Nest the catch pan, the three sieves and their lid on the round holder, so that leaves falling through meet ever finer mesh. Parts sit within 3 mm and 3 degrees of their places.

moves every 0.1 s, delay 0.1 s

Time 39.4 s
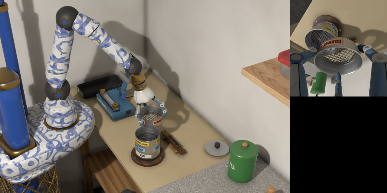C534 R498782632530595494566484574105t500439647i553530647m449529646e416673651

R493497477499503500500
R497499488499502500500
hold
hold
hold
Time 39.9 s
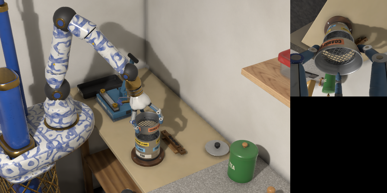C534 R495781624530595492569484571105t500439647i553530647m449529646e415673650

R500506500500500501500
R500514500500500502500
R501517500500500502500
R500516500
R500513500
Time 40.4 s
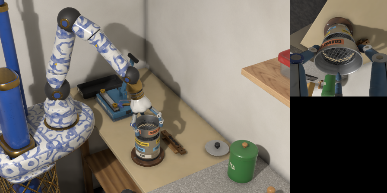C534 R496787624527596492569486571105t500439647i553530647m449529646e421675650

R500509500
R500508500
R499508500
hold
hold
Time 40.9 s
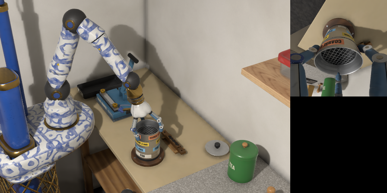C534 R496793624527596492569486571105t500439647i553530647m449529646e424676650

Rt500525499i465481495m534482495
Rt500509500i488493500m512494500
R500499500t500499500i501500500m499500500
Rt500499500i501501500m499501500
R500498500t500499500i501501500m499501500
R500497500t500498500i501501500m499501500
R500492501t500494499i504503500m496503500
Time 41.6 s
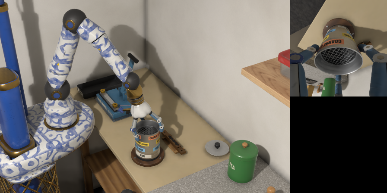C534 R496792624527596492569486571110t500436647i556531646m446531646e424675650

R500487501t500490499i509506500m490506500
R500481500t500493500i507504500m493504500
R501477499500500501500t500497501i502502500
R500480500t500501501
R500486500
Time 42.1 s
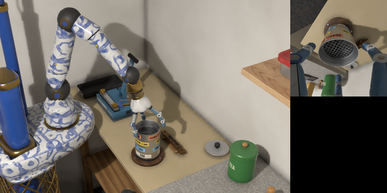C534 R496783624527596492569486571128t500428647i562536647m439535647e417673650

R500493500t500501500
hold
hold
hold
R510497499t500505500i495497500m505497500
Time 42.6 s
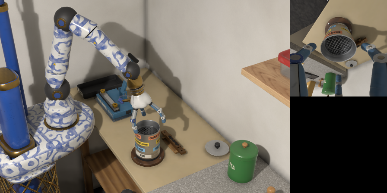C534 R496780624527596492569487571126t500429647i562536647m439535647e416673650

R521494499500499499500t500511500i490494500m510494500
R535493499500498499500t500511500i490494500m510494500
R544494500500498499500t500508500i490494500m510494500e534511508
R551500502500497499500t500505500i490494500m511494500
R552507505500496498500t500504500i490494500m511494500
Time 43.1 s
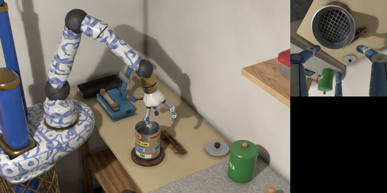C534 R515778624527596493567486573097t500441647i548528647m452528647e431678653

R550515506500496498500t500505500i490494500m511494500
R549522508500497498500t500507500i490494500m510494500
R548527510500497497500t500509500i490494500m510494500
R545528509500496497500t500509500i490494500m510494500
R544529508500496498500t500510500i490494500m510494500
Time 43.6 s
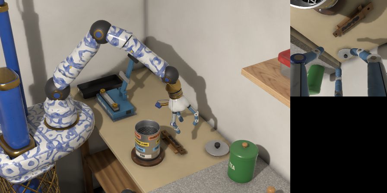C534 R541789628530595495561485578067t500452647i534519647m467519647e453693653

R545530509500497498500t500512500i496498500m505497500
R545531509500497497500t500512500i495498500m504498500
R544530508500497497500t500512500i497498500m502499500
R542529506500498498500t500507498i488493497m512493497
R539527505500498498500t500502500i498499500m501499500
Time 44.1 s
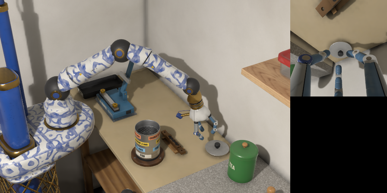C534 R565805633531595496557485581043t500469647i525514646m475514646e471716652

R531522505t500506498i494497498m506497498
R521515503500499498500t500501501i504502501m495503501
R511507501
hold
hold
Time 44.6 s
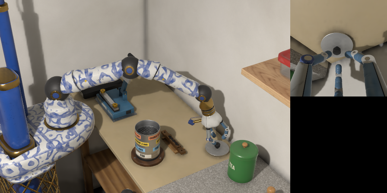C534 R574812634532595497555484582042t500471647i525514646m475514646e477730650

hold
R501508497
R502516495500501500500
R501520496
R500518499
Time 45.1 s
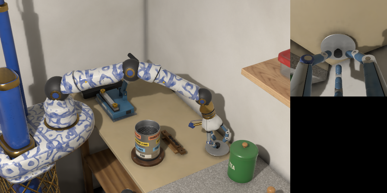C534 R575818633532595497556484581043t500470647i525514646m474515646e478733649

R500510500500500499500
hold
hold
Rt500503500i498499500m502499500
Rt500505500i496498500m504498500
Rt500505500
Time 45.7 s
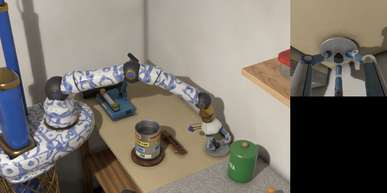C534 R575821633533594497556483581041t500472647i524514646m475514646e479734649

Rt500505500i496498500m504498500
Rt500505500i496498500m504498500
Rt500505500i496498500m504498500
Rt500505500i496498500m504498500
Rt500501500i496498500m504498500
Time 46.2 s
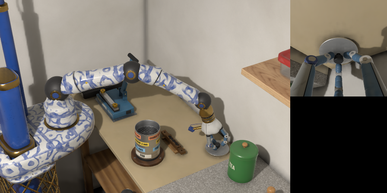C534 R575821633533594497556483581027t500480647i519511646m481511646e479734649

Rt500499500i496498500m504497500
Ri501500500m504497500
Rt500512495i487492493m513492493
Rt500523488i474485483m525486483
R499499500t500523488i473485482m525486482
R498490500
R495481499
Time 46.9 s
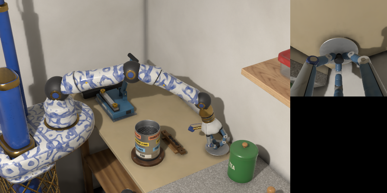C534 R574819633533594497556483581019t500483646i516510646m485508645e478733649

R485470498m523487484
R475463498500501500500t500522488i473484481m525486483
R468460497500502500500t500524486i470482477m528484479
R463461496500503501500t500527484i467481474m531483476
R461463495500504501500t500528483i466480472m532482474e470456509
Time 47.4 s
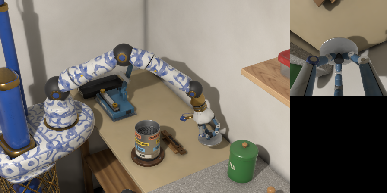C534 R561801631534594496558483580019t500483646i516510646m486508645e467709651

R459464495500504501500
R458465496500503501500
R458467495500503501500
R457469494500503501500
R455471494500503502500
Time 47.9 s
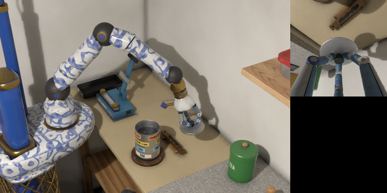C534 R539783628534594494562482576018t500484646i516510646m486509645e448688654

R452474494500503502500
R451478495500503501500
R449483495500503501500
R448487495500503501500
R450491495
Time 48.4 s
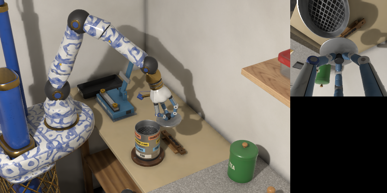C534 R512773625534594492566482573018t500484646i516510646m486509645e423675652

R454495496500502502500
R464497497
R475498498
R488499499
R496499499
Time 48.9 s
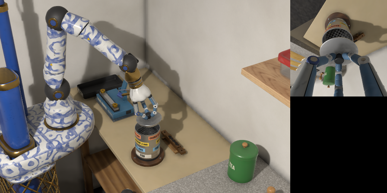C534 R495771624532594492568483571018t500484646i516510646m486509645e407672649

hold
hold
R500507499500501502500
R500515499501501505500i465480471m532483475
R501518499502500506500
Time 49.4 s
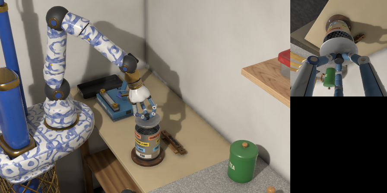C534 R495775624528596492569485571018t500484646i516510646m486509645e411672649

R501517499502500505500
R499514499
R499510500
R499508500
R500508500
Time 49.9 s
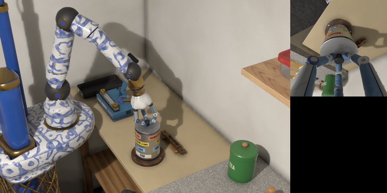C534 R495782623524597494570487570018t500484646i516510646m486509645e418674650

R500505500
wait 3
Rt500515493i480488489m518491490
Rt500501500i499500500m501500500
R500499500t500499500i501500500m499500500
R501499500t500499500i501501500m499500500
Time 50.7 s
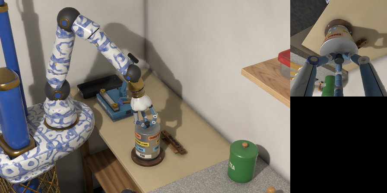C534 R495783623524597494570487570022t500482646i517511647m484510646e418674651

R501499500t500498499i501500499m499500499
R500497500t500498499i501501499m499501499
R500490500t500491500i507503500m493504500
R499481500m493504501
R497470501i505502501
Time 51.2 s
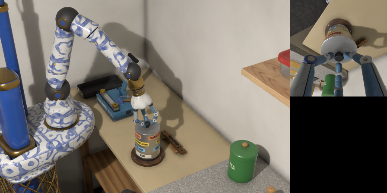C534 R495778623524597494570487570035t500474646i523514646m479513646e415673650

R495461502
R493457502
R492459502
R494467502
R496478501
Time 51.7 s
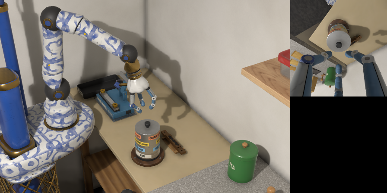C534 R491758624525597494570487570040t500472646i525514647m476514646e401671647

R498489500
hold
hold
R500500500500499500500
hold
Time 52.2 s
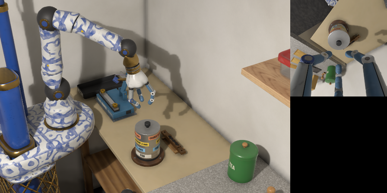C534 R491755624524597494570487571040t500472646i525514647m476514646e400671647

hold
hold
hold
hold
hold
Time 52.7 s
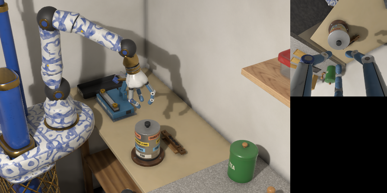C534 R491755624524597494569487571040t500472646i525514647m476514646e400671647

hold
hold
hold
hold
hold
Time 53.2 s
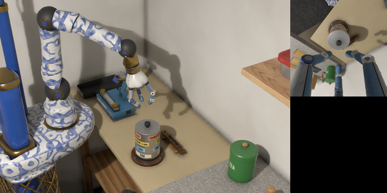C534 R491755624524597494569487571040t500472646i525514647m476514646e400671647

done
